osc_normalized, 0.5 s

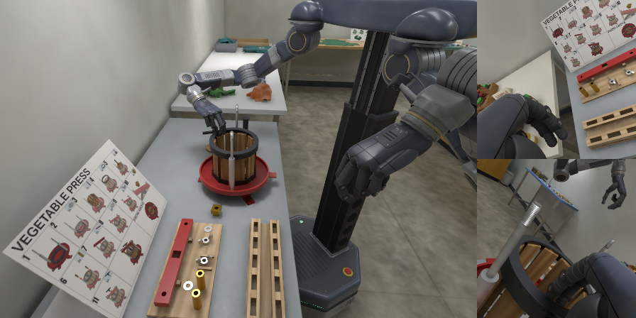R 415 -232 200, -14 34 -93, -22 91 36, 12, tips 16 31 124, 25 57 126, 7 58 126, -10 43 56, -22 42 51. L 397 379 362, 0 0 -100, -97 26 0, 23, tips 15 -28 124, 24 -66 126, 7 -66 125, -10 -40 66, -21 -39 60. Base. Camera 755 598 666, -38 -74 -55, -89 45 1

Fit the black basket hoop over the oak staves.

[0.001, 0.003, 0.007, -0.010, -0.002, 0.000, 0.59, -0.022, -0.144, 0.032, 0.026, 0.116, 0.037, 0.008, 0.089, 0.034, 0.000, 0.000, 0.000, 0.000, 0.000, 0.000, 0.000, 0.000, 0.000, 0.000, 0.000, 0.000, 0.51, 0.000, 0.000, 0.000, 0.000, 0.000, 0.000, 0.000, 0.000, 0.000, 0.000, 0.000, 0.000, 0.000, 0.000, 0.000, 0.000, 0.000, 0.000]
